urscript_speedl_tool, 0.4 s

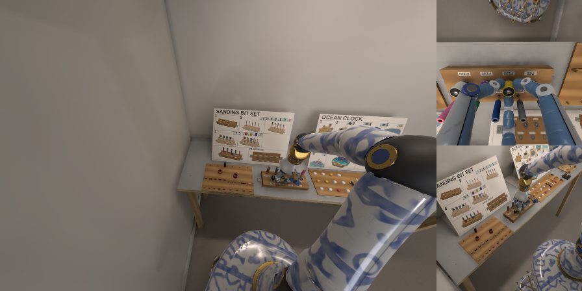R 319 635 383, -1 100 1, -82 -1 58, 17, tips 0 -17 146, 14 7 146, -16 8 146. Base. Camera 1541, 0 72 69, 100 0 0

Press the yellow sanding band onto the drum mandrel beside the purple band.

speedl(in_tool([0.000, 0.000, -0.015, 0.00, 0.00, 0.00]), a=5)
rq_move(208)
set_thumb([0.000, -0.023, 0.006])
set_index([0.020, 0.012, 0.005])
set_middle([-0.021, 0.013, 0.006])
set_base([0.000, 0.000, 0.000])
